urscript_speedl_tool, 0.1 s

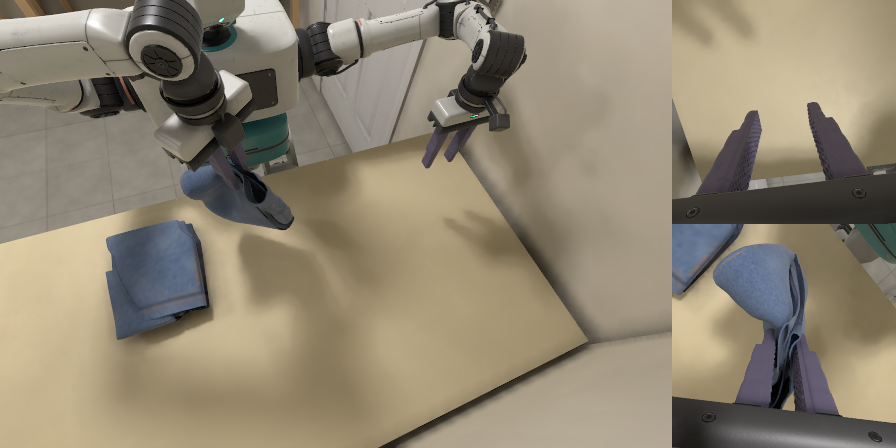R -129 467 326, 7 99 8, 54 -10 84, 17. L 286 569 475, 0 100 0, -93 0 -37, 50. Base. Camera 1521, 8 89 46, 100 -9 0

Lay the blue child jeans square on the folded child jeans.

speedl(in_tool([0.151, -0.116, -0.018, 0.02, 0.04, -0.50]), a=5) # right
rq_move(237) # right
speedl(in_tool([0.000, 0.000, 0.000, 0.00, 0.00, 0.00]), a=5) # left
rq_move(156) # left
set_base([0.000, 0.000, 0.00])
